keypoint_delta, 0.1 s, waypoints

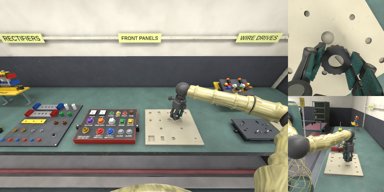R 238 623 571, 0 100 0, 83 0 55, 53. Base. Head -12 38. Camera 1504, 0 61 79, 100 0 0

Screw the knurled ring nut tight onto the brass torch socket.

R427494485514501499485501504 B500500500 E504500
